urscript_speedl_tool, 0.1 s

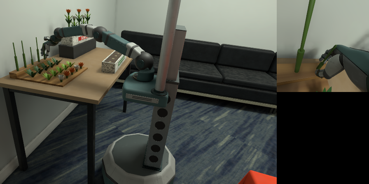R -677 451 1450, -23 96 -16, -71 -5 70, 32, tips 15 23 124, 24 69 125, 6 71 125. Base. Camera 1281, 5 43 90, 99 -11 0

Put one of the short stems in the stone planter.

speedl(in_tool([0.000, 0.000, 0.000, 0.00, 0.00, 0.00]), a=5)
rq_move(187)
set_thumb([0.001, 0.019, 0.000])
set_index([0.000, -0.019, 0.000])
set_middle([0.000, -0.015, 0.000])
set_base([0.000, 0.000, 0.00])
